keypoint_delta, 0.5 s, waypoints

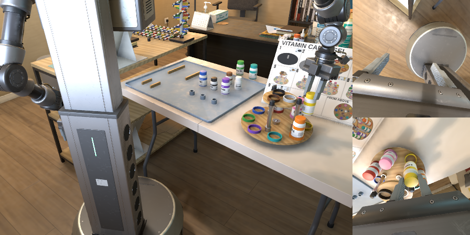R 476 482 943, -16 98 -8, 46 0 -89, 34. L -507 789 1140, 4 100 8, 95 -2 -30, 110. Base. Camera 1373, -2 51 86, 100 3 0

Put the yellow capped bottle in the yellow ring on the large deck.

R500545498506501496498501506 L500500500 B500500500
